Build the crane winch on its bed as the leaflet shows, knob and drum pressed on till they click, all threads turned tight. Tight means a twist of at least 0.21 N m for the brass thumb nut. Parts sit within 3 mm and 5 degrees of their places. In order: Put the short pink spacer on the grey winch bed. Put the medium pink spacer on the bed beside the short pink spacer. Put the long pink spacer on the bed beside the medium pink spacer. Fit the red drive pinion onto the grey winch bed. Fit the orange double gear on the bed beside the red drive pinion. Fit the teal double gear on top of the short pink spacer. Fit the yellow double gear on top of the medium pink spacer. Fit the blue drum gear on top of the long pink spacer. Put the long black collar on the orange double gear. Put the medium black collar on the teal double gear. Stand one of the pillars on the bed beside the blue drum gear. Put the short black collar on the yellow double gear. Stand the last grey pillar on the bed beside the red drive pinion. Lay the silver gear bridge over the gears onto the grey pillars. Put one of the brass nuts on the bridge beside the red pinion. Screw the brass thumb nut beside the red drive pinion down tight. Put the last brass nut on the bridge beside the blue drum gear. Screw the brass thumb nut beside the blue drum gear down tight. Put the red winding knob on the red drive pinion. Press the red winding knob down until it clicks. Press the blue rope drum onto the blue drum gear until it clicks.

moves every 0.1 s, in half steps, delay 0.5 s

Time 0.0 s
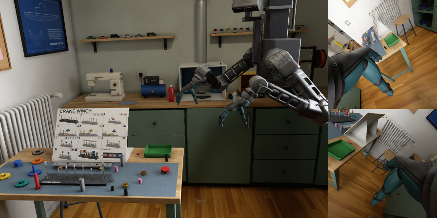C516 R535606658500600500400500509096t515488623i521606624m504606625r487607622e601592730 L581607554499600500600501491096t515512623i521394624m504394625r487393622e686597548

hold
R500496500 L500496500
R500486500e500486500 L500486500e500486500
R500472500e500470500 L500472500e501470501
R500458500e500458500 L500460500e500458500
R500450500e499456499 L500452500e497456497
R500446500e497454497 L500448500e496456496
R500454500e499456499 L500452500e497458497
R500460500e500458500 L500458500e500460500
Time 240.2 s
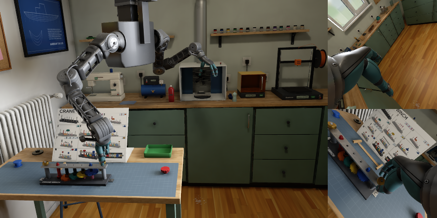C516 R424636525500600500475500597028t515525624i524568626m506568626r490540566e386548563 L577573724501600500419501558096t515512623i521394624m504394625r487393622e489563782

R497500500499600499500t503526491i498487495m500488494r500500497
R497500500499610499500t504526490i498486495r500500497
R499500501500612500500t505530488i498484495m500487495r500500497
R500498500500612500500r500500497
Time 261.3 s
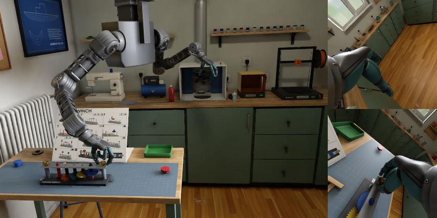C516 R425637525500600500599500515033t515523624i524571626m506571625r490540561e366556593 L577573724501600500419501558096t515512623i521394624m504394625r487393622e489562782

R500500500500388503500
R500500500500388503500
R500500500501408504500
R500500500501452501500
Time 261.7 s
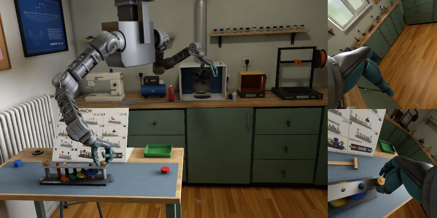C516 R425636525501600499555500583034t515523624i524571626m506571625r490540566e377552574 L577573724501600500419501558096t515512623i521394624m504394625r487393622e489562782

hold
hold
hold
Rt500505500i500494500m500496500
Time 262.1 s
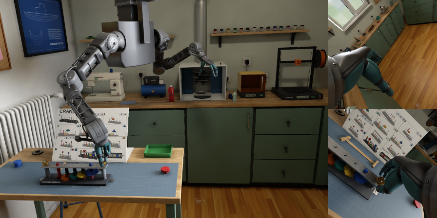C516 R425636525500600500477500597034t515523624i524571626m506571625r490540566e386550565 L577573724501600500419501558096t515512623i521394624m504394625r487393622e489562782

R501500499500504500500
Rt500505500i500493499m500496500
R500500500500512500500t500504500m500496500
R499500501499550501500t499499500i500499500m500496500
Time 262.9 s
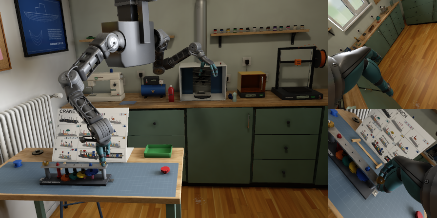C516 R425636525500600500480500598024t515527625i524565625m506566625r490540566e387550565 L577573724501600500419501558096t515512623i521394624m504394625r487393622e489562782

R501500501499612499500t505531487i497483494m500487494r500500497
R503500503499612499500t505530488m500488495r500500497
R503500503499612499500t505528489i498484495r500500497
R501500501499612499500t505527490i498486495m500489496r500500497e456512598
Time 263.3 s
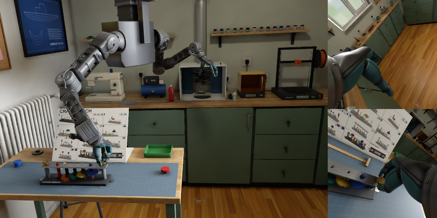C516 R424636525500600500550500587019t514529624i524564625m506564624r490540564e378552572 L577573724501600500419501558096t515512623i521394624m504394625r487393622e489562782

R501500501499610499500t505524492i498487496m500491497r500501497e468514599
R503500503497604500500t504521493i498488496m500492497e494534604
R504500502497598500500t504519494i498489497m500492497r500501498e513544601
R504498502499570499500t503517495i499490497m500493498r500501499
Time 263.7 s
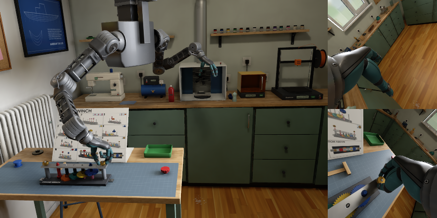C516 R424636525499600500598501521019t514530624i523563625m506564624r490540560e367555591 L577573724501600500419501558096t515512623i521394624m504394625r487393622e489562782

R503498500499532499500t503516495m500494498r500501499
Rt503515495r500501499
Ri498491497
Rt503514496
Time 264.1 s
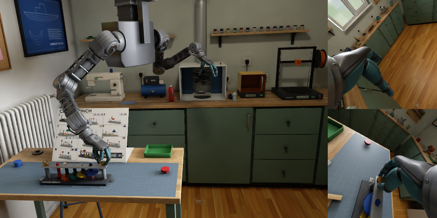C516 R424636525500600501584501446019t515530624i524564625m506564624r490541557e364561611 L577573724501600500419501558096t515512623i521394624m504394625r487393622e489562782

R503500500499496501500t502507498i499496499m500497499
R503500500499492501500t500501500i500501500m500501500
R501500501500468500500t500498500i501503500m500503500
R501500501503434500500t500497500i500505500m500505500e484470437
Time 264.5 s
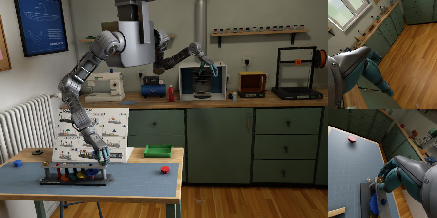C516 R424636525500600501576500435020t514529624i525564625m506564625r490543556e366563615 L577573724501600500419501558096t515512623i521394624m504394625r487393622e489563782

R499500499501408501500t501495500i500506500m500506500r500499503
R500500497500396500500r500499505
R501500499501390499500m500501500r500499506
R501498499501388499500i499501500r500499506
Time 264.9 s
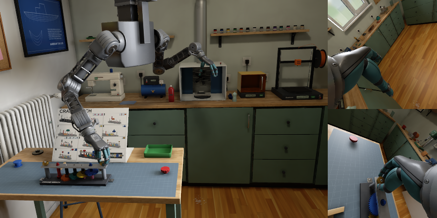C516 R424636525500600500582500443023t514527624i524565625m506566625r490543556e364561613 L577573724501600500419501558096t515512623i521394624m504394625r487393622e489563782

R499498499501386501500i499500500r500499505
R499500499501386501500
R499500499501388501500
R500500500501388501500r500500501
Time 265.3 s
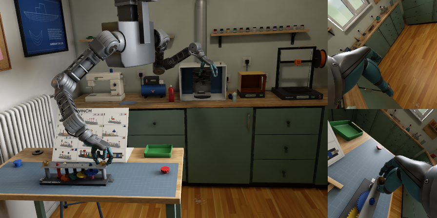C516 R425637525500600500597500523033t515523624i524571625m506571625r490541561e366556593 L577573724501600500419501558096t515512623i521394624m504394625r487393622e489563782

R499500501503388503500
R500500500501388504500
R500500500500404503500
R500500500501448501500
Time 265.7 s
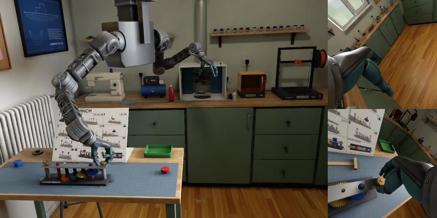C516 R425636525501600499557500582033t515522624i523571625m506571625r490540565e377552574 L577573724501600500419501558096t515512623i521394624m504394625r487393622e489563782

R499500499501484501500
hold
hold
hold
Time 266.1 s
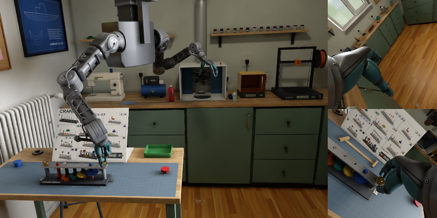C516 R425636525501600500477500597033t515522624i523571625m506571625r490540566e386550565 L577573724501600500419501558096t515512623i521394624m504394625r487393622e489563782

hold
R499502501
hold
hold
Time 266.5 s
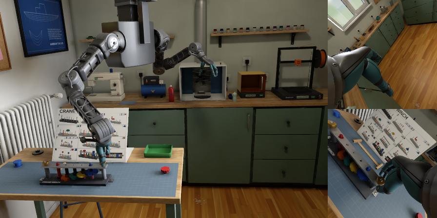C516 R425636525500600500475500597033t515522624i523571625m506571625r490540566e387550564 L577573724501600500419501558096t515512623i521394624m504394625r487393622e489563782

hold
R500500500500502500500t500505500i500495500m500496500
R500498500500504500500
R500498500500504500500i500495500m500496500
R500500497499512499500t500499500i500496500m500496500
R499500499497550500500t500505499m500499500
R500500500499590501500t501517495i499492497m500494497r500500498
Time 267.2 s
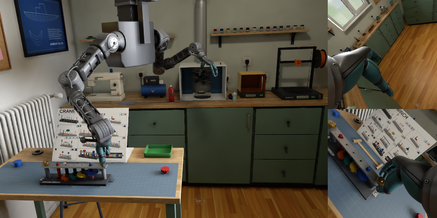C516 R425637525500600500475500597033t515522624i523571625m506570625r490540566e387550564 L577573724501600500419501558096t515512623i521394624m504394625r487393622e489563782

R499500499500608500500t503527490i498487495m500489495r500500497
R500500500500610497500t504530488i498485494m499486494r500500497
R501500501499610499500t505530488i498485495m499486494r500500497
R501500501499612499500t505531488i497484495m499485494r500500497
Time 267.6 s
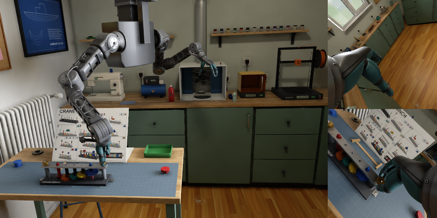C516 R425637525500600500484500599025t515526624i524565626m506565625r490540566e385550566 L577573724501600500419501558096t515512623i521394624m504394625r487393622e489563782

R501500501499612499500m500486494r500500497
R501500501499612499500t504529489i497485495m500487495r500500497
R501500501499612499500t504526490i498487495m500489495r500501497
R501500501499610499500t503523492i498488496m500490496r500501497e468508593
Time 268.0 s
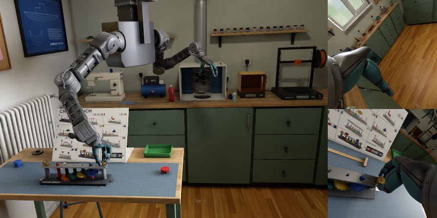C516 R424637525500600500559500581019t514530623i524564625m506564624r490541563e375553576 L577573724501600500419501558096t515512623i521394624m504394625r487393622e489563782

R503500500499604499500t503520493i498489496m500491496e491524594
R503500500499596499500t503518494i498490497m500492497r500501498e514544597
R503500500499570499500t503517495i498490497
R501498499499532499500r499501499
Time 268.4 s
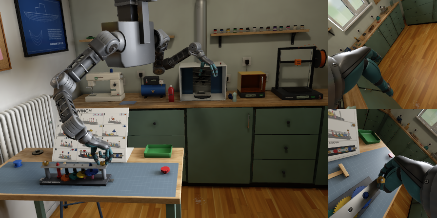C516 R424637525499600500600501500019t514530624i524563625m505564624r490541558e365557596 L577573724501600500419501558096t515512623i521394624m504394625r487393622e489563782

Rt503519494
hold
R501500499
hold
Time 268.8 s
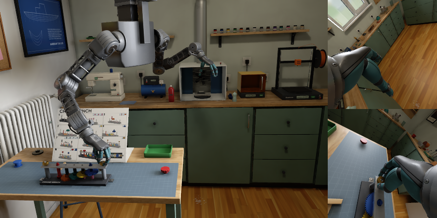C516 R424637525500600500578500437019t514530624i524564625m505564625r490542556e365563615 L577573724501600500419501558096t515512623i521394624m504394625r487393622e489563782

Rt503520493i498489496m500491496
R501500499501500501500
hold
Rt503522492
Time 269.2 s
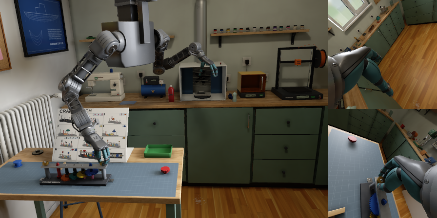C516 R424637525500600500576500435019t515530624i524564625m505564625r489543555e366563616 L577573724501600500419501558096t515512623i521394624m504394625r487393622e489563782

Rt504524491i498488496m500490496
hold
Rt503518494i499491497m500493497
R501498499500496500500t501505499i500497499m500498499
R501500499500484500500t500499500i500501500m500501500
R501500499500452500500t500497500i499504500m500503500
R500500500500420500500t500496500i500505500m500505500e490470426
R499500499500400500500i500504500
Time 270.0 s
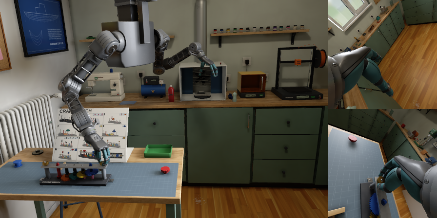C516 R424637525500600500576500435019t515529624i524563625m505564624r489543555e366563615 L577573724501600500419501558096t515512623i521394624m504394625r487393622e489563782

R501500499501390499500m500502500r500499502
R500500497503388500500i500501500r500499505
R500498497503388500500t500499500i500501500m501501500r501498507
R500500500501388501500m501501501r501498506
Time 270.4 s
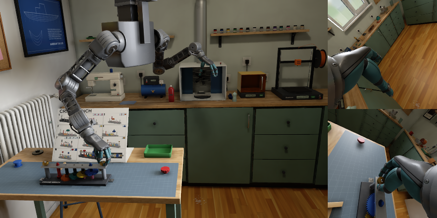C516 R424637525499600500596501473028t515525624i524568625m505568624r489543555e363559606 L577573724501600500419501558096t515512623i521394624m504394625r487393622e489562782

R499500501501388501500m501501501r500499505
R497500500501388501500r500500503
R499500499501388501500i500501500r500500502
R500500500501388501500
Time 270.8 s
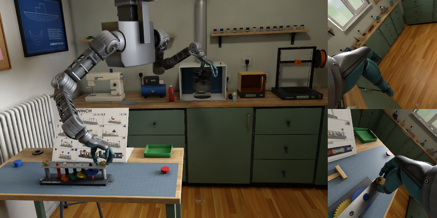C516 R425637525500600500585500552031t515524624i524570625m506570624r490541561e370555585 L577573724501600500419501558096t515512623i521394624m504394625r487393622e489562782

R501500501501390501500
R500500500500424503500
R500500500500468503500
hold
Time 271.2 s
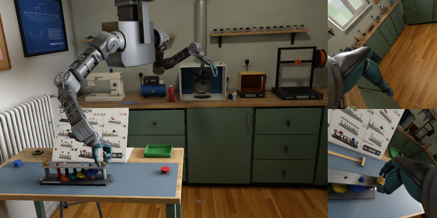C516 R425637525501600499529500596032t515523624i524570625m507570625r490540565e382551569 L577573724501600500419501558096t515512623i521394624m504394625r487393622e489562782

hold
R501500501500504500500t500502500i500498500m500496500
R500500503t500504500i500496500m500495500
R499500501500504500500m500495500
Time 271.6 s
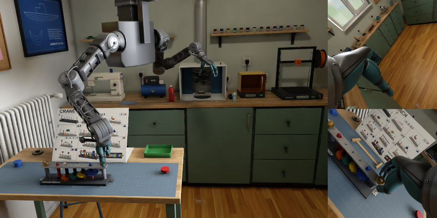C516 R425637525500600500475500597032t515523624i524571625m507570625r490540566e387550564 L577573724501600500419501558096t515512623i521394624m504394625r487393622e489562782

R500500500500512500500t500503501i500496501m500496500
R500500500500550500500t500503501i500496501
R500502500500590500500t500504500i500496500m500499500
R497502500500608500500t501512497i499495498m499494498r500500499
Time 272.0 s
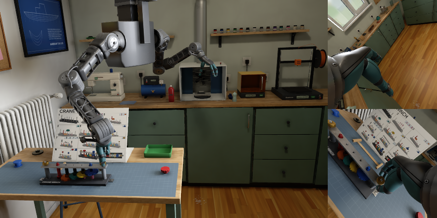C516 R425637525500600500476500597028t515525624i524569625m507567625r490540566e387550565 L577573724501600500419501558096t515512623i521394624m504394625r487393622e489562782

R497502500500612500500t504523492i498490496m499488495r500500497
R499500501499612499500
R501500501499612499500i498490497m500488495r500500497
R501500501499612499500t503520494m500489496r500500497
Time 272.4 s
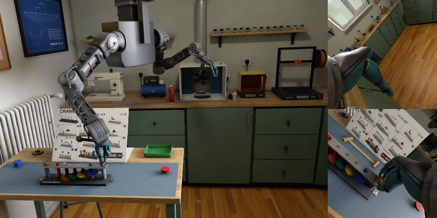C516 R425637525500600500521500598022t514527625i524565626m507565626r490540566e384551567 L577573724501600500419501558096t515512623i521394624m504394625r487393622e489562782

R500500503499612499500
R500500503499612499500t503520494i499491498r500500497e455512599
R500500503499610499500t503518494i499492498m500490496
R503500503499604499500t504517495m500491497r500501497e489528601
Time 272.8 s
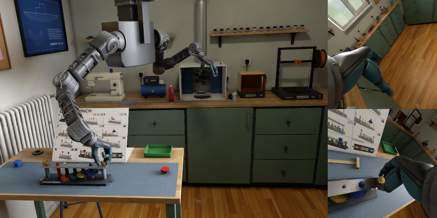C516 R424637525499600500581500559019t514529624i524564625m506563625r490540562e373554580 L577573724501600500419501558096t515512623i521394624m504394625r487393622e489562782

R503500503497598500500t503515496i499493498m500492497e514546603
R503498503497570500500t503513496i499494498
R503498500499532499500m499493497r500501499
Rt504511497
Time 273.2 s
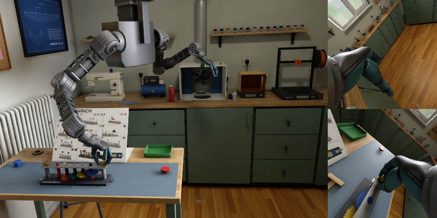C516 R424637525500600501598501480020t514529624i524564625m506563625r490540559e363557600 L577573724501600500419501558096t515512623i521394624m504394625r487393622e489563782

Rt503512497m500492497r500501499
Rt503515496i498493498m500492497r500501499
Rt503516496m500491497
Rt502512497i499495499m500494498
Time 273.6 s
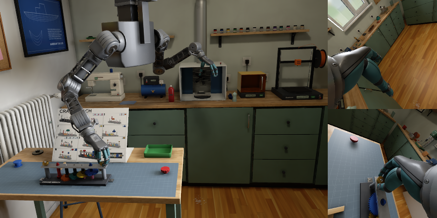C516 R424637525501600501576500435020t514529624i524564625m506564626r490542557e366563615 L577573724501600500419501558096t515512623i521394624m504394625r487393622e489563782

R501498501499496501500t501503499i500498499m500498499
R501500501500484500500t500499500i501501500m500501500
R501500501501450501500t500497500i500503500m500503500e484474452
R501500501501418501500t500495500i500506500m500507500r500499501
R500500500500400500500t500495500m500507499r500499505
